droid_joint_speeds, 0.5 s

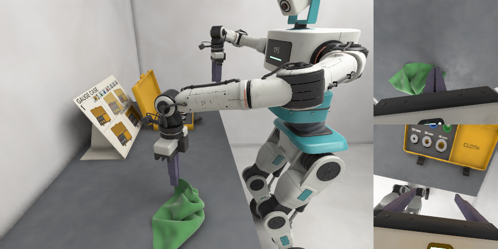R joints 104 74 -89 130 -77 99 -124, 330 -299 199, 0 0 -100, 0 -100 0, 128. L joints 89 42 -101 66 94 -79 -1, 569 334 57, 0 0 -100, -42 -91 0, 2. Torso joints 337. Base. Camera 546 845 497, -3 -90 -43, -100 5 -3

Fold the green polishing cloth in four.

[-0.17, -0.22, -0.01, -0.37, 0.35, -0.22, 0.30, 0.29, 0.29, 0.08, 0.09, 0.22, 0.06, -0.33, 0.39, 1.00, -0.001, 0.000, 0.000, 0.000]
